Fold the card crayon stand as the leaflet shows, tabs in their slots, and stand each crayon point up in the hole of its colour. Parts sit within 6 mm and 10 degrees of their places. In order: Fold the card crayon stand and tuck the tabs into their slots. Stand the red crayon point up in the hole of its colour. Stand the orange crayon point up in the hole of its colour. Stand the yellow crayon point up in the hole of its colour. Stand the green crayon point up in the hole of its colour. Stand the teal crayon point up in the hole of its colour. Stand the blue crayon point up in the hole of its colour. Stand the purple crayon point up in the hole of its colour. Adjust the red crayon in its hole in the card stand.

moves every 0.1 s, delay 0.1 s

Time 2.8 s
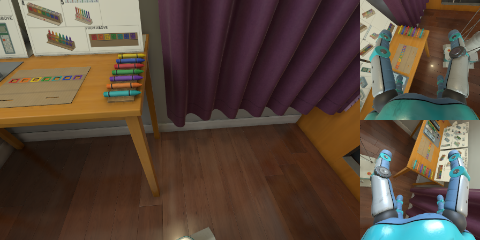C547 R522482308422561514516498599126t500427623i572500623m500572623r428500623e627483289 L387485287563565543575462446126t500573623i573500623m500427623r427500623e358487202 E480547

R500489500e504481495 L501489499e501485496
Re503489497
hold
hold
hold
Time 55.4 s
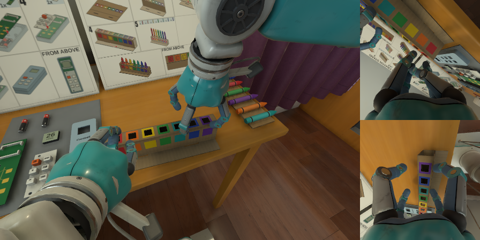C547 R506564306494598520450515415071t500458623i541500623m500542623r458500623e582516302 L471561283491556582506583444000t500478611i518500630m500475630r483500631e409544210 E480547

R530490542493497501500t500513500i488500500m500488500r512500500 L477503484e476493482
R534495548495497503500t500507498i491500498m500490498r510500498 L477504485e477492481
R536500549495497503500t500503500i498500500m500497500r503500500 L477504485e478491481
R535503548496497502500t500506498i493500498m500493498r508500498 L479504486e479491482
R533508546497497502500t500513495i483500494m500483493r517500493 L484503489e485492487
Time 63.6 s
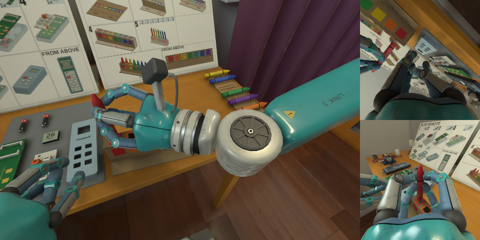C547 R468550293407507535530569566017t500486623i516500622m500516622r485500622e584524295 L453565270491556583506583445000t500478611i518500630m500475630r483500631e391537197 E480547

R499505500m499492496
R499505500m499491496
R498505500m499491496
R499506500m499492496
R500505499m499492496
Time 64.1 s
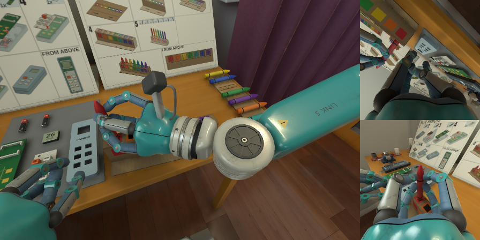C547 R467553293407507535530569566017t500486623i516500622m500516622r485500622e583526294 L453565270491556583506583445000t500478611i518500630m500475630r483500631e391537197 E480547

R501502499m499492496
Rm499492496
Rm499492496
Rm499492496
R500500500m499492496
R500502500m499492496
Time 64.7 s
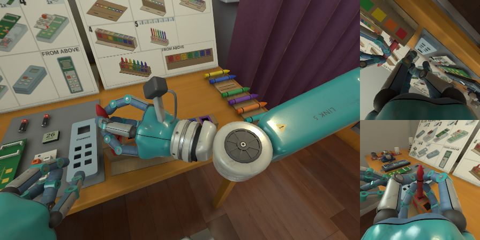C547 R467555293407507535530569566017t500486623i516500622m500516622r485500622e583527293 L453565270491556583506583445000t500478611i518500630m500475630r483500631e391537197 E480547

R500505499m498492496
R500506499m498492496
R501506500t500504498i495500498m499494498r506500497
R501503500t500501499i498500499m500498499r502500499
R500500499t500499500i501500500m500501500r499500500
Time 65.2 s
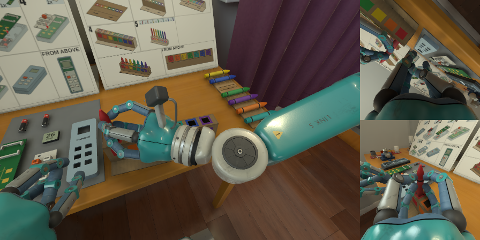C547 R468558293407507535530569566017t500485623i516500622m500516622r485500622e583528292 L453565270491556583506583445000t500478611i518500630m500475630r483500631e391537197 E480547

Rt500498500i502500500m500502500r498500500
R500499500t500497500i503500500m500504500r496500500
Rt500493500i506500500m500506500r494500500
Rt500493500m500506500r493500500
Ri504500501r495500501
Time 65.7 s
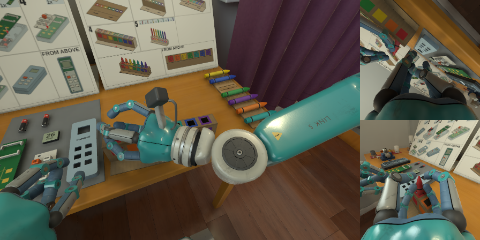C547 R467558293407507535530569566025t500481623i520500622m500519622r481500622e583528292 L453565270491556583506583445000t500478611i518500630m500475630r483500631e391537197 E480547

Ri503500501m500503501r496500501
Rt500498501
Rt500499500
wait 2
R502498499
R505496498
R511491495
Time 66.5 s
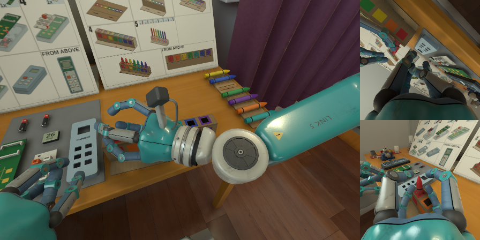C547 R468558293407507535530569566035t500476623i524500623m500524623r476500623e583528292 L453565270491556583506583445000t500478611i518500630m500475630r483500631e391537197 E480547

R517486494
R523483496496503501500
R528482499491508501500t500499500i501500500m500501500r499500500
R531486505484515500500
R534493510477520500500
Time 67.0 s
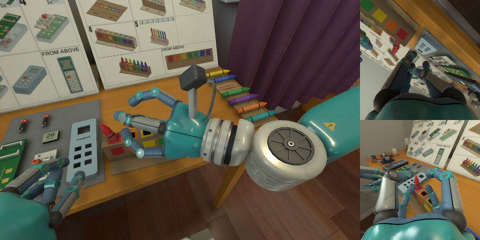C547 R480551292410510542534575556036t500475623i525500623m500525623r475500623e593525291 L453565270491556583506583445000t500478611i518500630m500475630r483500631e391537197 E480547

R535499515472524500500
R535502518469527500500
R535504519468528499500
R536505519468528499500
R536505520468528500500e509492502
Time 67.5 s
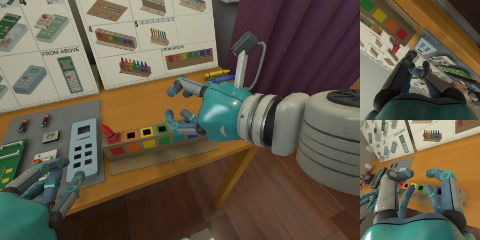C547 R498552300434538565546589495037t500475623i525500623m500525623r475500623e603525285 L453565270491556583506583445000t500478611i518500630m500475630r483500631e391537197 E480547

R535504520469527500500e508489506
R535504520469527499500
R536506520468527499500
R538508521468527499500
R540511523469527499500
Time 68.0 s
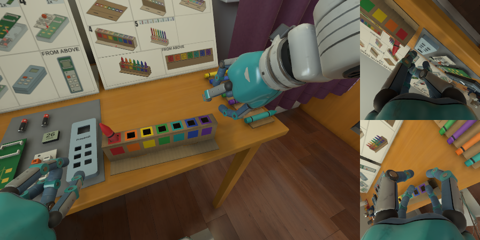C547 R521556313470579553519559422037t500475623i525500623m500525623r475500623e609518287 L453565270491556583506583445000t500478611i518500630m500475630r483500631e391537197 E480547

R541513524470526499500
R542515524470525499500e515485498
R542517523471525500500
R539517521474523500500
R530514517480517500500
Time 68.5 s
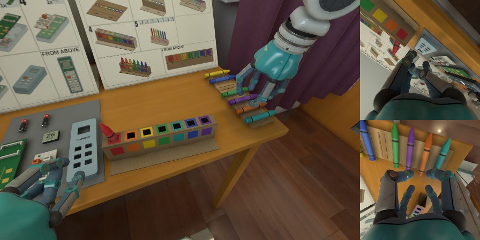C547 R545565325487598512474508404037t500475623i525500623m500525623r475500623e617509287 L453565270491556583506583445000t500478611i518500630m500475630r483500631e391537197 E480547

R521511512486512500500
R511507506492506500500
R504504501497502500500
hold
hold
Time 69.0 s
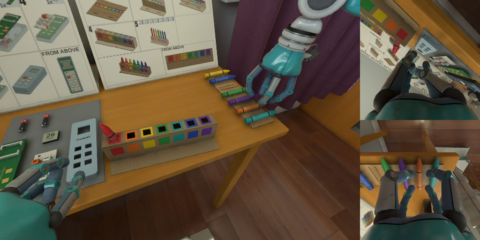C547 R553570329486599495459490409037t500475623i525500623m500525623r475500623e617508288 L453565270491556583506583445000t500478611i518500630m500475630r483500631e391537197 E480547

hold
R500499500
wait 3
R500503500
R500508500
R500513500500501499500
R499515501t500503500i496500500m500495500r504500500
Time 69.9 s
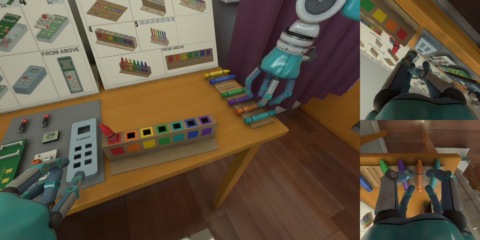C547 R553572329487599495459490409037t500475623i525500623m500525623r475500623e617509287 L453565270491556583506583445000t500478611i518500630m500475630r483500631e391537197 E480547

R499512501t500504500i495500500m500494500r505500500
R501508500t500504500i495500500r505500500
R501504499t500504501i495500500m500494500r505500500
R500502499t500504500i495500500m500494500r505500500
Rt500504500m500494500r505500500
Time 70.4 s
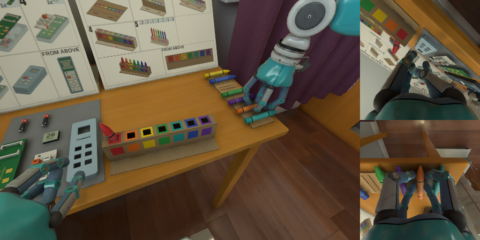C547 R553577330487599496458491410027t500479623i520500623m500519624r480500623e615511287 L453565270491556583506583445000t500478611i518500630m500475630r483500631e391537197 E480547

Rt500505500i501500500m500499499r505500500
Rt500505500i501500500r501500500
Rt500502499i496500498m500493497r505500498
R499502498499500501500t500505497i489500496m500487495r509500495
Rt500508495i485500493m500482492r514500492
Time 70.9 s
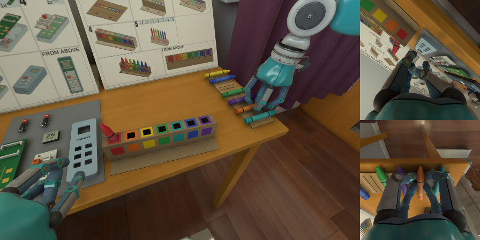C547 R553577330488599496458491410022t500482624i519500623m500518624r483500624e615511287 L453565270491556583506583445000t500478611i518500630m500475630r483500631e391537197 E480547

R499499498m500484493
R500494498i487500494r513500494
R500483499t500507497
R500475500
R501476500
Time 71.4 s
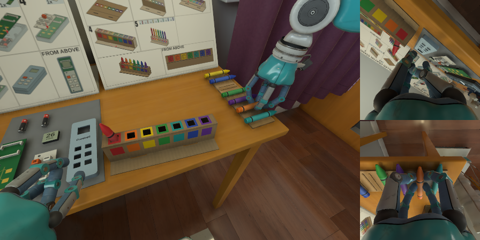C547 R553574330487599495458490410019t500483622i516500622m500516623r484500623e616510287 L453565270491556583506583445000t500478611i518500630m500475630r483500631e391537197 E480547

R500481500
R500489500t500506497i490500496m500487494r511500495
Rt500505498i492500497m500489495r509500496
hold
hold
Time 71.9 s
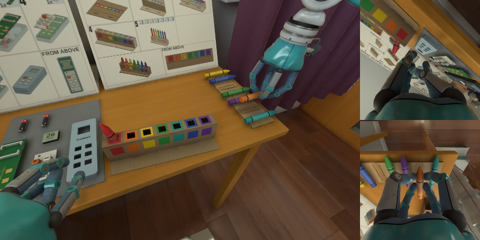C547 R553567330487599495458490410019t500483622i517500623m500516624r484500623e617506289 L453565270491556583506583445000t500478611i518500630m500475630r483500631e391537197 E480547

R495495496504496500500t500505498
R488491493510491500500
R480485489517483500500
R472479485524476501500
R466476481529472501500
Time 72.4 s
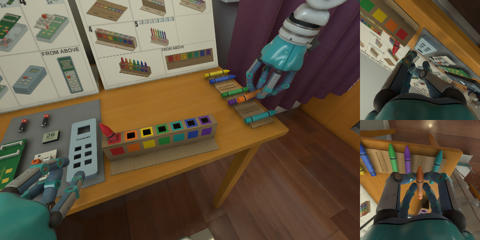C547 R547563328487599508472504404020t500483623i517500623m500516624r484500623e618506288 L453565270491556583506583445000t500478611i518500630m500475630r483500631e391537197 E480547

R462476479532470501500t500506497i490500495m500488494r510500495e495509498
R458478478533468501500t500507497i489500495m500487494r512500495e490516498
R456481478532468501500i487500494m500485493r513500494
R455484478533469501500t500508497
R453486478533469501500
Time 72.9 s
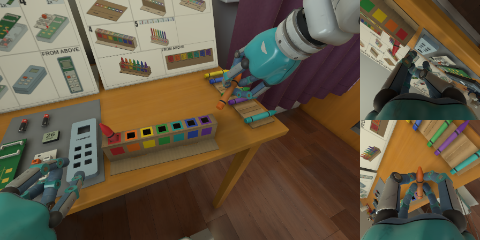C547 R525552318469581550526558423019t500483622i516500622m500516624r484500623e615511288 L453565270491556583506583445000t500478611i518500630m500475630r483500631e391537197 E480547

R453488477533468501500
R453491478533468501500
R452495478533468501500
R452498478533469501500
R453500479532469501500
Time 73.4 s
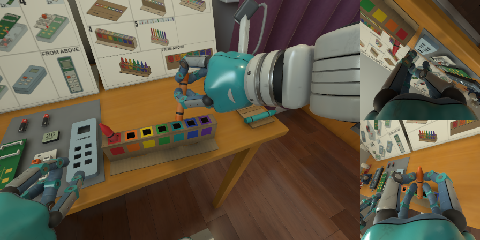C547 R498546305433544560552585496019t500483623i516500622m500516624r484500623e605520288 L453565270491556583506583445000t500478611i518500630m500475630r483500631e391537197 E480547

R457503481529471501500
R466505485523477501500
R476505489516484501500
R487504494509491500500t500506497i490501496m501487494r511501495
R495503498504497500500t500505497i492501496m501489495r509501495
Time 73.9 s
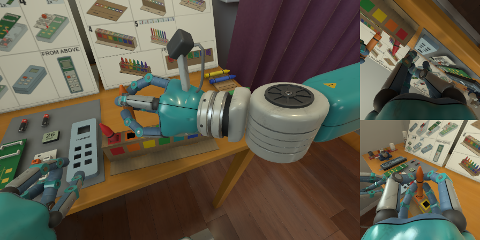C547 R476548296409519536538572558019t500483623i516500622m500516624r484500623e594523292 L453565270491556583506583445000t500478611i518500630m500475630r483500631e391537197 E480547

Ri492501496
Ri492501496r509501496
Rt500505498i492501496r509501496
hold
hold
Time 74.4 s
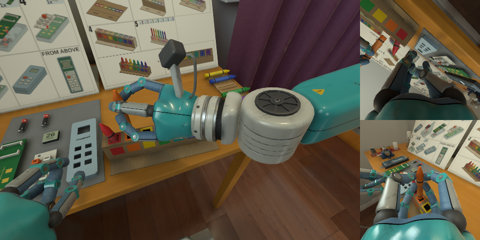C547 R475549295408517534536570562020t500483622i516500622m500516624r484500623e593524292 L453565270491556583506583445000t500478611i518500630m500475630r483500631e391537197 E480547

R501501500
R501503501
R500505501
R499505500
R498505500
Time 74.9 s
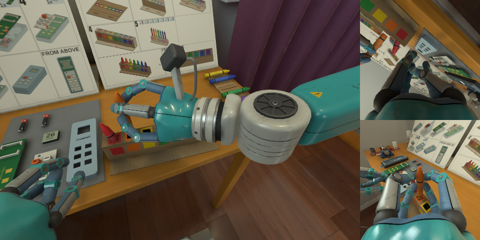C547 R475550296408518534536570562020t500483622i516500622m500516624r484500623e593524291 L453565270491556583506583445000t500478611i518500630m500475630r483500631e391537197 E480547

R498505501
R499505500
R501505499
R501503499
hold
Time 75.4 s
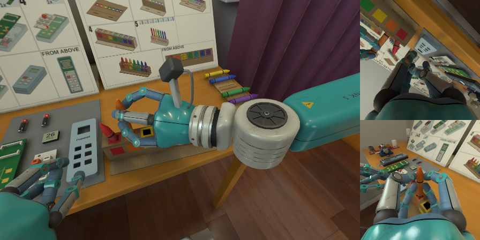C547 R474554296408518534536570562020t500483622i516500622m500516624r484500623e593526289 L453565270491556583506583445000t500478611i518500630m500475630r483500631e391537197 E480547

hold
R500503500
R500507499
R500509499
R500509500t500504498i494501497m500492496r507501497
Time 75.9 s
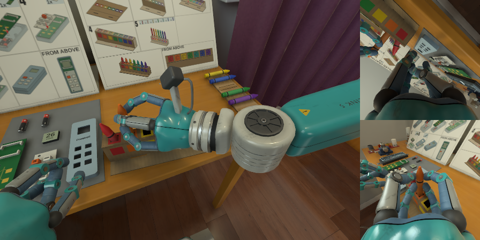C547 R474557296408518534536570562020t500483622i516500622m500516624r484500623e593528288 L453565270491556583506583445000t500478611i518500630m500475630r483500631e391537197 E480547

R501505500t500501499i498500499m500497499r502500499
R501501499t500499500i501500500m500501500r499500500
Rt500498500i502500500m500502500r498500500
Rt500497500i503500500m500503500r497500500
Rt500496500i504500500m500504500r496500500
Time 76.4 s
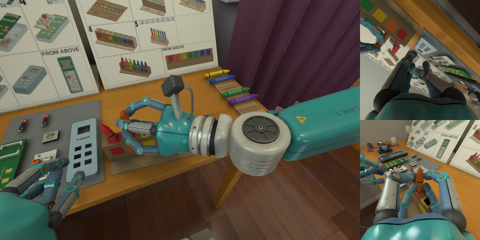C547 R475559296408518534536570562024t500481623i519500623m500518624r482500623e593529286 L453565270491556583506583445000t500478611i518500630m500475630r483500631e391537197 E480547

Rt500494500i506500500m500508499r493500500
Rt500497500i504500500m500506499r495500500
hold
Rm500501500
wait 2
R502498499t500500501
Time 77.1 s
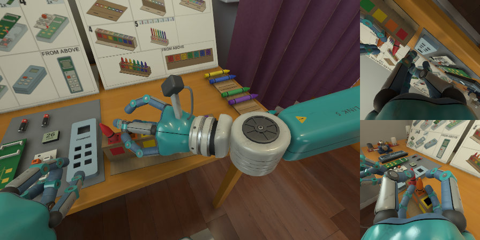C547 R475559296408518534536570562036t500476623i524500623m500525623r476500623e593529286 L453565270491556583506583445000t500478611i518500630m500475630r483500631e391537197 E480547

R505495498i501500501
R511491496
R517486496499501500500
R522483499495504500500
R525482506491509500500t500499500m500501500r499500500
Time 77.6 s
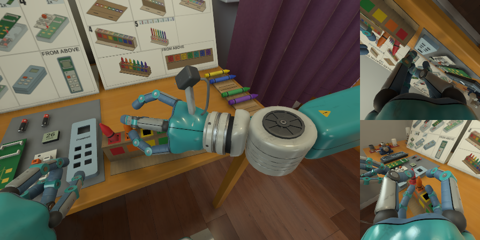C547 R480555294408518535537571560036t500476624i525500624m500525623r476500623e597527287 L453565270491556583506583445000t500478611i518500630m500475630r483500631e391537197 E480547

R526487518484516500500
R526493529477522499500
R525498536472527499500
R525502540470529499500
R525504542469530499500
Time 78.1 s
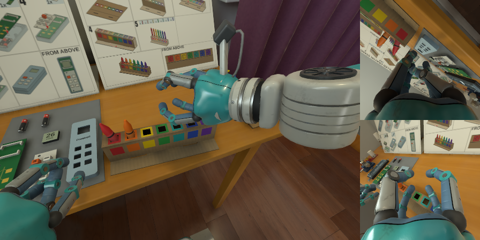C547 R494551306424534555551584518037t500475624i525500624m500526623r475500623e605520288 L453565270491556583506583445000t500478611i518500630m500475630r483500631e391537197 E480547

R524504542469530499500
R524504542469530499500
R525505544469531499500e493486515
R525505544469530499500e492486515
R526506544469529499500e490486515
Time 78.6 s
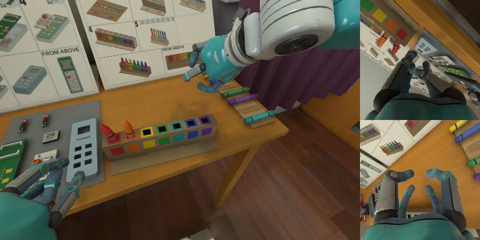C547 R510555333462573556535568435037t500475624i525500624m500526623r475500623e603513295 L453565270491556583506583445000t500478611i518500630m500475630r483500631e391537197 E480547

R526508544471528499500
R525511544473526499500
R526514545474525499500
R526515545475524499500
R523514539479521499500
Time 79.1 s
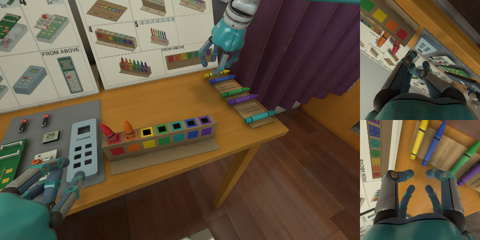C547 R525562357484596524491523403037t500475624i525500624m500526623r475500623e596507303 L453565270491556583506583445000t500478611i518500630m500475630r483500631e391537197 E480547

R520513534482518499500
R519512530484515500500
R516512525487513500500
R512510517491510499500
R507506508496505499500
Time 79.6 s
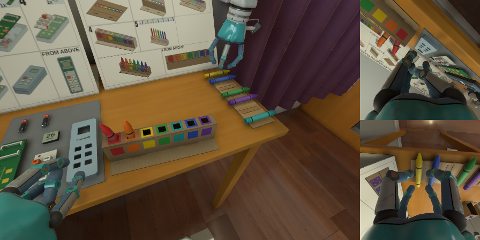C547 R535569373486599497463492408037t500475624i525500624m500526623r475500623e577503311 L453565270491556583506583445000t500478611i518500630m500475630r483500631e391537197 E480547

R504503503
hold
hold
hold
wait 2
R500503499500501500500
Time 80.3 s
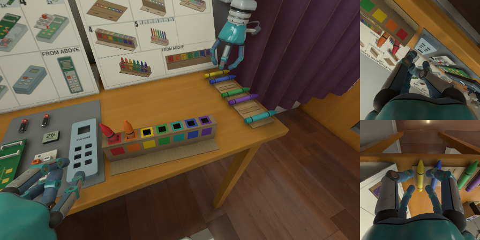C547 R536571375487599495460490409037t500475624i525500624m500526623r475500623e571502312 L453565270491556583506583445000t500478611i518500630m500475630r483500631e391537197 E480547

R500507498
R500511498500501500500
R500513499500501500500t500505500i495500500m500496500r504500500
R500510499t500506500i494500500m500495500r505500500
R499506499t500506500i494500500m500495500r505500500
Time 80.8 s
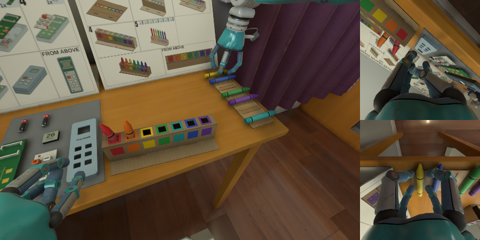C547 R536576374487599495459490409036t500476624i524500624m500525623r475500623e568503311 L453565270491556583506583445000t500478611i518500630m500475630r483500631e391537197 E480547

Rt500506500i494500500m500495500r505500500
R500502499t500506500i494500500m500495500r505500500
Rt500506500i499500500m500495500r505500500
Rt500500499m500494500r505500500
Ri500500499m500499499r505500500
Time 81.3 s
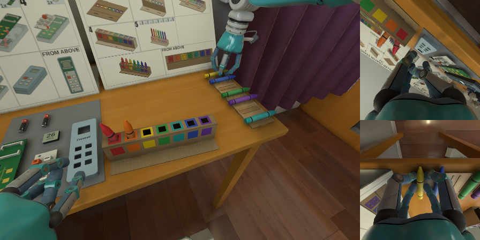C547 R536577375487599496459491409022t500483624i518500624m500519624r483500623e567503312 L453565270491556583506583445000t500478611i518500630m500475630r483500631e391537197 E480547

Rt500504498i496500498m500497498r502500499
Rt500508498i491500497m500492497r506500497
R499501498t500511496i486500494m500487494r511500494
R499498498t500511495i484500493m500485493r514500493
R500494498t500511495r513500493
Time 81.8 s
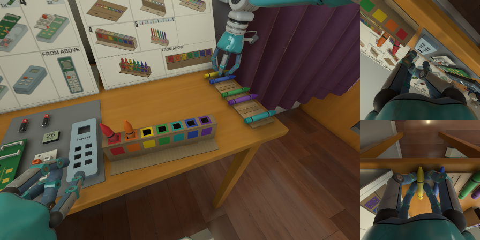C547 R536577375487599496459491409019t500484623i517500623m500517623r485500623e567504311 L453565270491556583506583445000t500478611i518500630m500475630r483500631e391537197 E480547

R500484499t500509496i487500495m500489495r510500495
R501476500t500508497i490500496m500491496r508500496 L500498499
R501476499
R500481499
R500489499
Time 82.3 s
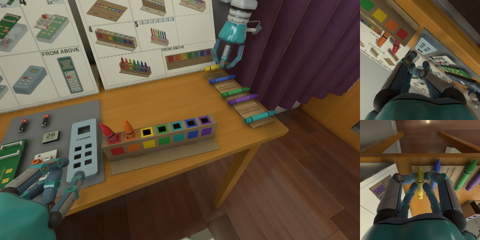C547 R536569374487599495459490409018t500484624i517500624m500516623r485500623e573502312 L453565270491556583506583445000t500478611i518500630m500475630r483500631e391537197 E480547

hold
hold
hold
R497495495504497500500
R493491489509492500500
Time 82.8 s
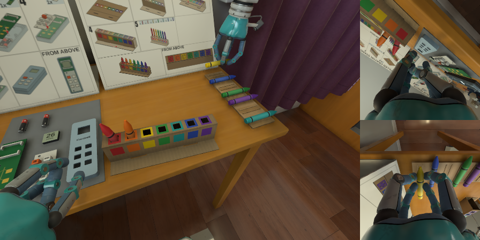C547 R536566374487599496459491409018t500484624i517500624m500516623r485500623e574501312 L453565270491556583506583445000t500478611i518500630m500475630r483500631e391537197 E480547

R491488483513487500500
R488485478516484500500
R484483473520481501500t500509496i488499495m501491496r509499496
R480480468524477501500
R478479464526474501500t500510495i486499494m501489495r510499495
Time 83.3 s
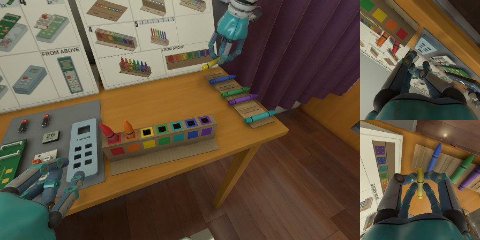C547 R529559364485596523487521403018t500485624i517500624m500516623r486500623e592504306 L453565270491556583506583445000t500478611i518500630m500475630r483500631e391537197 E480547

R475480460528472501500t500511494i485499492m501487494r512499494
R472482457529471501500i485499492m501487494r512499494
R471485455529471500500i485499493m501487494r512499494
R471486454529471500500i486499493m501487494r512499494
R471487455530471501500i486499493m501487494r512499494
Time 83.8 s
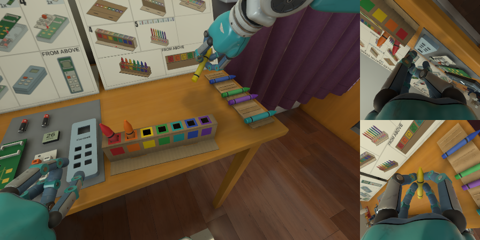C547 R514550342463574557534567434018t500485623i517500623m500516623r486500623e604506299 L453565270491556583506583445000t500478611i518500630m500475630r483500631e391537197 E480547

R471489456530471501500
R471491455529471501500e503520484
R471494456529472501500i485499493m501487494r512499494
R472498457529472501500i485499493m501487494r512499494
R472500458529472501500i485499493m501487494r512499494
